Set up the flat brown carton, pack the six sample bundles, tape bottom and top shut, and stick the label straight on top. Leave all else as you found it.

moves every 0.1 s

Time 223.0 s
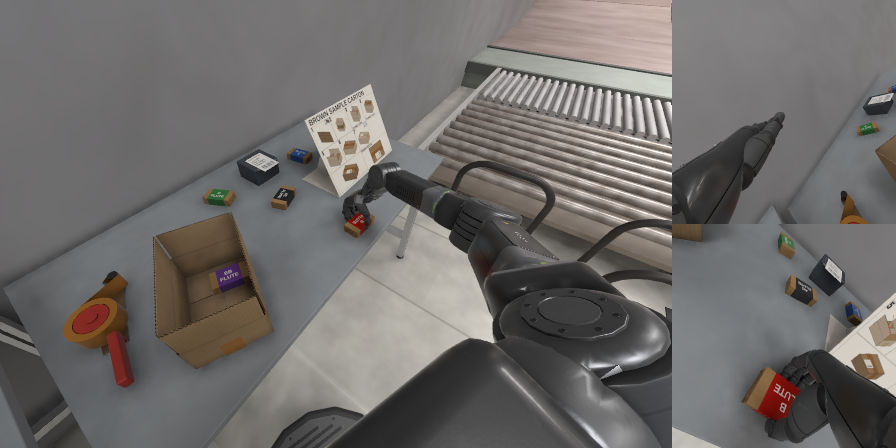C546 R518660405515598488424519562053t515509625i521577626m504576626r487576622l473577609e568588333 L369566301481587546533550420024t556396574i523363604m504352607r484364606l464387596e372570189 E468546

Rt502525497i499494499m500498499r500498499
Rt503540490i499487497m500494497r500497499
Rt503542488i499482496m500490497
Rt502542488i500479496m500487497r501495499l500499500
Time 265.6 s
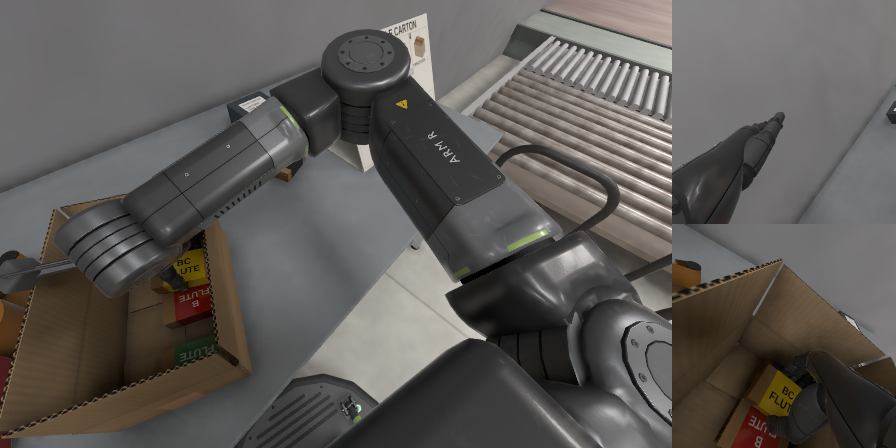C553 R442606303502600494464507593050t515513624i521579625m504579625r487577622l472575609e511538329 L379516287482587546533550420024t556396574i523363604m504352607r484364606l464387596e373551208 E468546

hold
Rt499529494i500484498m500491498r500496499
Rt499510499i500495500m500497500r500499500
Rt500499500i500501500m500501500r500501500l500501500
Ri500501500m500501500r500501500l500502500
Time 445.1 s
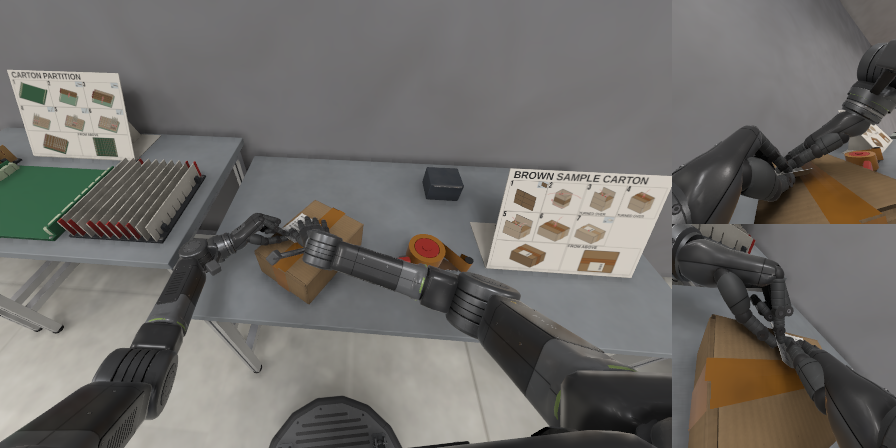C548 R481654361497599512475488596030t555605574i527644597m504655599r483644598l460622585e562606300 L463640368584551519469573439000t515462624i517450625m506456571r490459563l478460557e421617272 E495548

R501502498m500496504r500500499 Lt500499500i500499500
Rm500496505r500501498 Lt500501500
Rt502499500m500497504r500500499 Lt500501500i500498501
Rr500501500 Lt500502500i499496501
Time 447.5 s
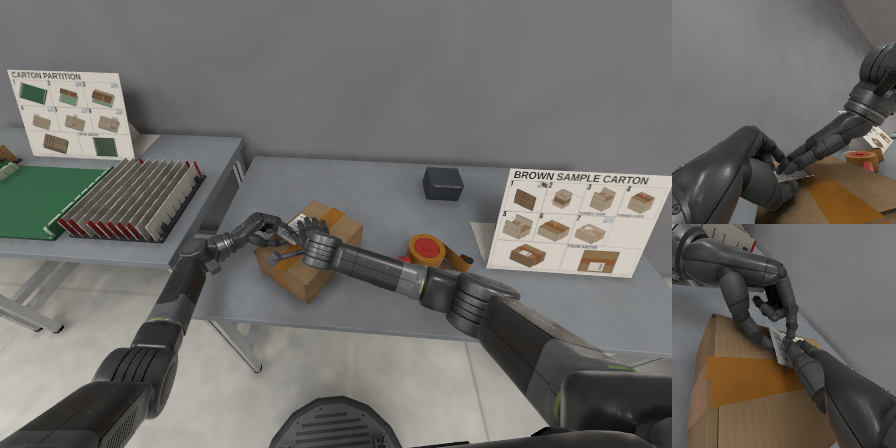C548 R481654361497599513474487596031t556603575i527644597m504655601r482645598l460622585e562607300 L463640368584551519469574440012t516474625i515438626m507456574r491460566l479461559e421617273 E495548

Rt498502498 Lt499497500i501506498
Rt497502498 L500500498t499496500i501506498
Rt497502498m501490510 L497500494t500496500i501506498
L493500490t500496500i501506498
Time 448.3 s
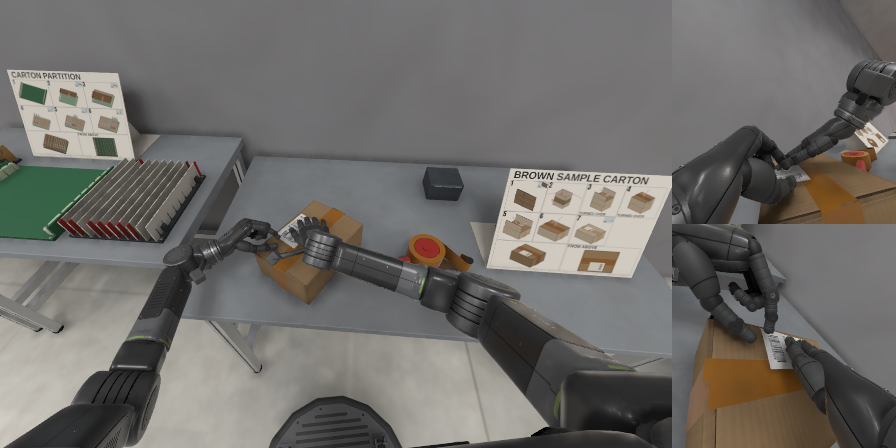C548 R480653361497599513475487596028t554605573i527643597m505653602r482645598l460623585e562606300 L458639361584551519469573439003t515467625i516442624m507456575r491460566l479461559e416620265 E495548

L476478469
R501501497 L475476468
R498493493 L473473467
R494486488 L473471467
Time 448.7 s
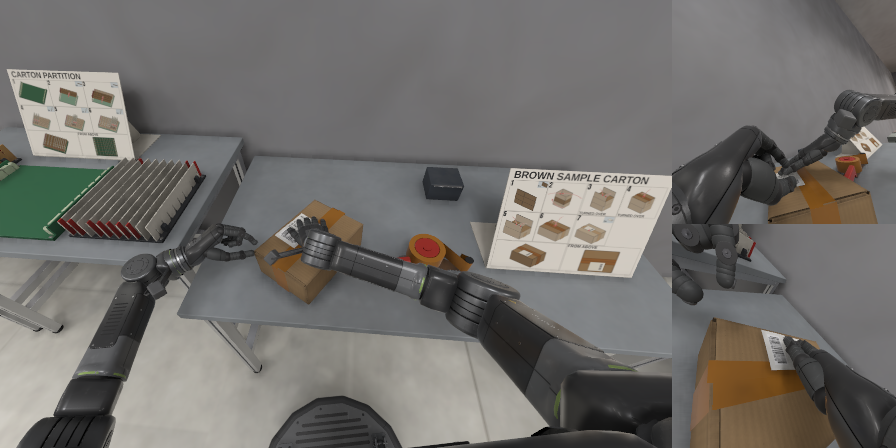C548 R480651359497599512475488596027t556604574i527643597m504649607r482645598l460622585e562606300 L445627346584551519469573439005t515467625i515439625m507456575r491460566l479461559e405620250 E495548

R490489483m501493506 L472469465
R488498481m501497502 L475471467
R492508487m500507494 L485481479
R497512494m500508493 L496492493
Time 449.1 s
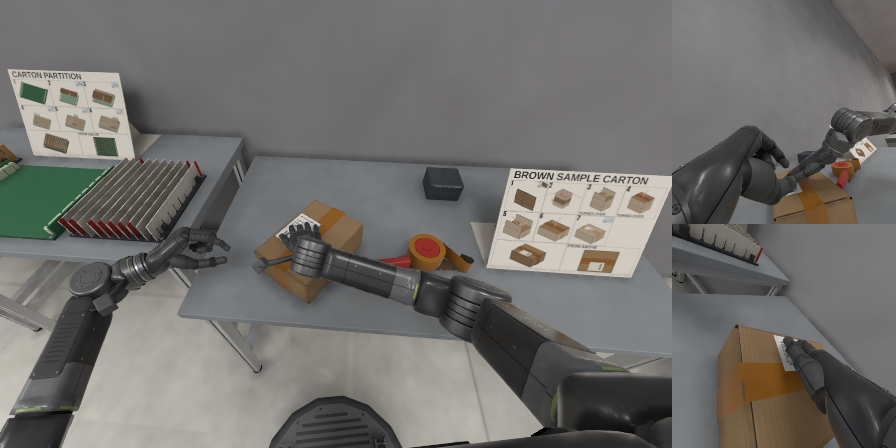C548 R476651354498599511475489596027t556604574i527643597m504650606r482645598l460622585e559608300 L436618335584551519469573440005t515467625i515439625m507456575r491460566l479461559e397617239 E495548

R498502495
R494489491m500502498e496497503
R489489485
R487497482m500501499
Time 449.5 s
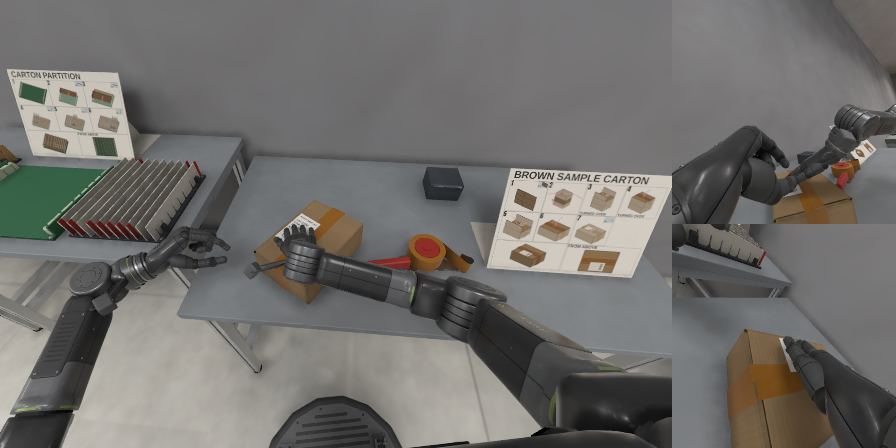C548 R472650348497599511475489596029t556604574i527643597m504654602r482645598l460623585e557608299 L436618335584551519469573439005t515467625i515439625m507456575r491460566l479461559e397617238 E495548

R491509486m500499500
R498514495
R501511499
hold
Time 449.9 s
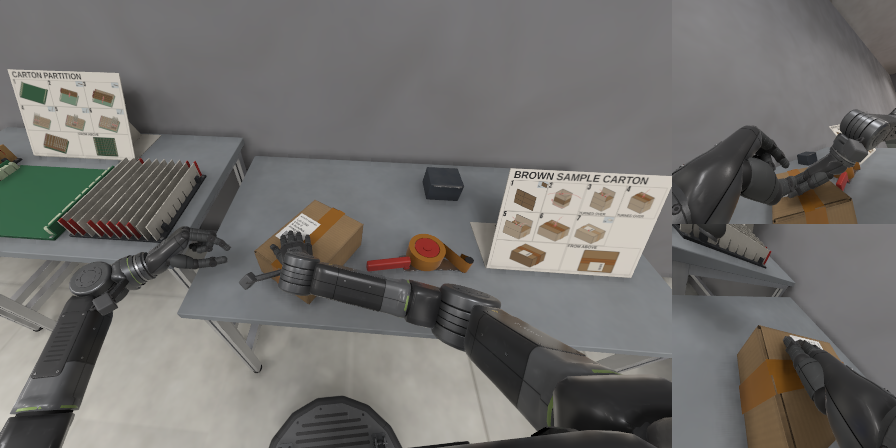C548 R470653347497599511475488596030t556604574i527644596m504655599r482645597l460623585e555610297 L437618335584551519469573440005t515467625i515439625m507456575r491460566l479461559e397617239 E495548

R502502500m500499502
hold
Rm500498503
Rm500496504
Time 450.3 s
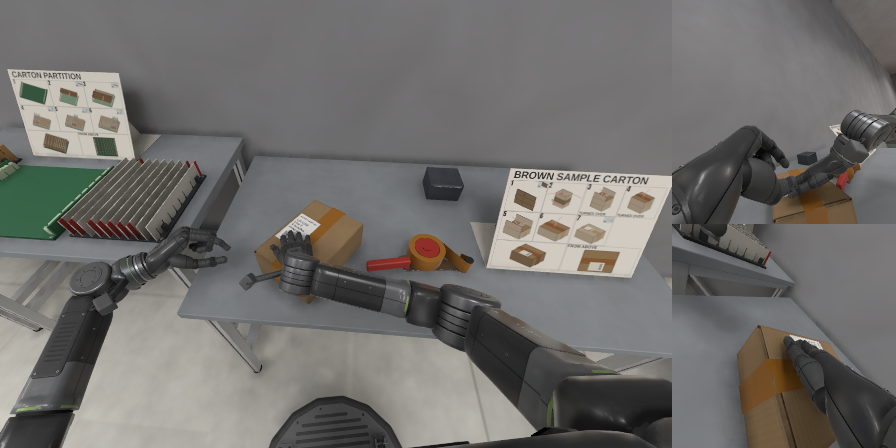C548 R470654347497599512475488596031t556604574i527644596m504656599r482645597l460623585e555610297 L436618335584551519469573440005t515467625i515439625m507456575r491460566l479461559e397618239 E495548

R503492499 Lt500506499i500495500
R504475496m500495505 Lt500511499i500489500
R508463490m500497504e507491509 Lt500516500i500484501
R513460482m500501500e512492507 L501499499t500518500i500482500
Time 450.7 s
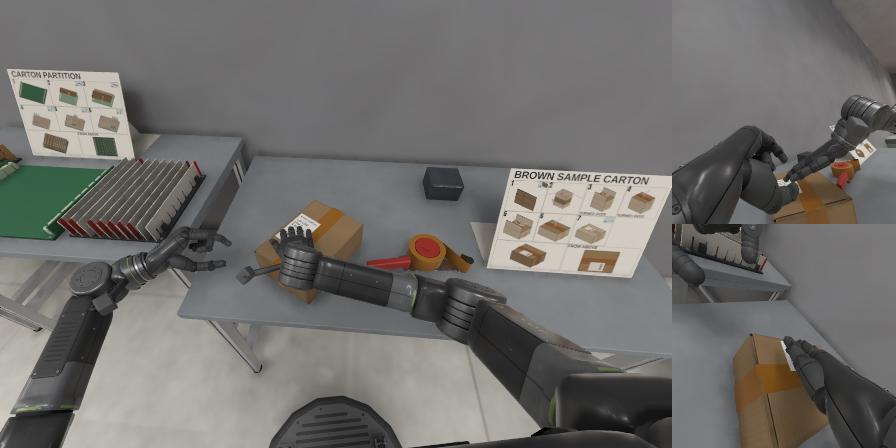C548 R473643343497599511475489596028t556604574i527643597m504652604r482645598l460623585e557608299 L437618335584551519469573440023t515479624i515426626m507456575r491460566l479461559e397617238 E495548

R520465473e517496502 Lt500515500i500485500
R525469466e520500498
R529472461e521502495 L501499499
R529474459e520502495
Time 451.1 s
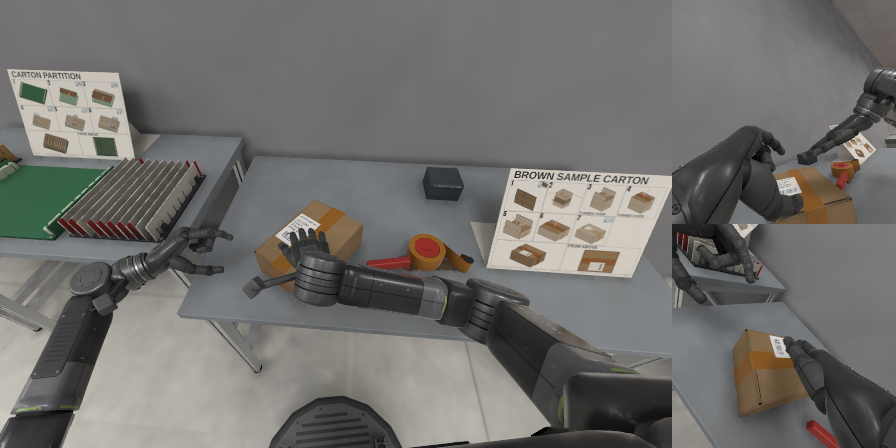C548 R483630329497599511475489596029t556604574i527643597m504653602r482645598l460623585e566608298 L436618335584551519469573440041t515491624i516415625m507456575r491460566l479461559e397618238 E495548

R523480468
R512490484
hold
hold
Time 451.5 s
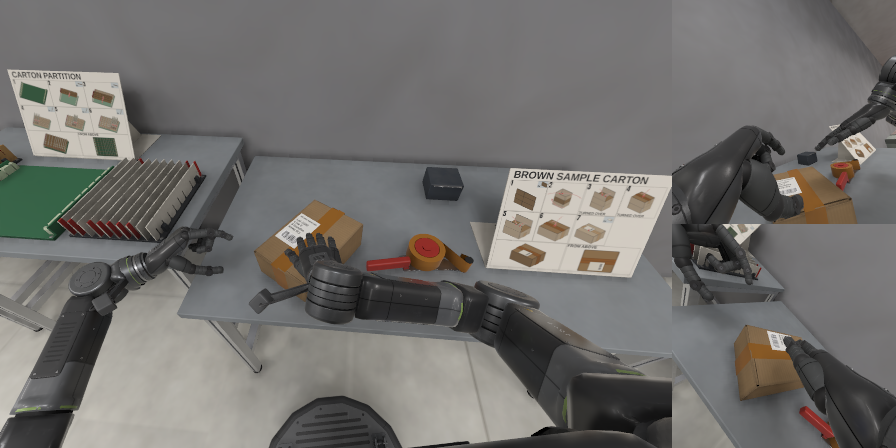C548 R487626323497599511475489596029t556604574i527643597m504653602r482645598l460623585e569608297 L436618335584551519469573440041t515492624i516414625m507456575r491460566l479461559e397617238 E495548

hold
hold
hold
hold
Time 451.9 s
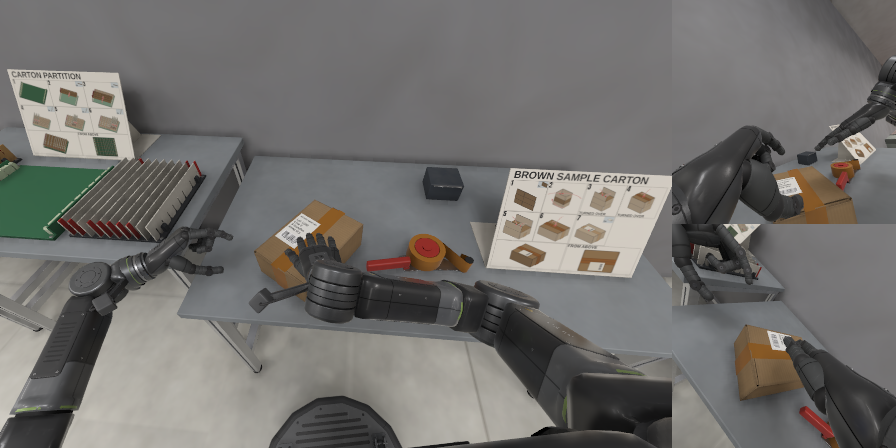C548 R487626323498599511475489596029t556604574i527643597m504653602r482645598l460623585e569608297 L436618335584551519469573440041t515492624i516414625m507456575r491460566l479461559e397617238 E495548

hold
hold
hold
hold
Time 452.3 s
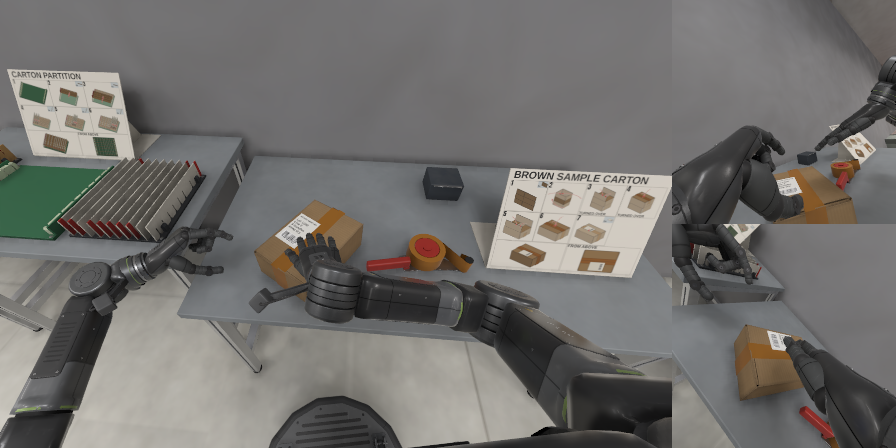C548 R487626323498599510475489596029t556604574i527643597m504653602r482645598l460623585e569608297 L436618335584551519469573440041t515492624i516414625m507456575r491460566l479461559e397617238 E495548

done
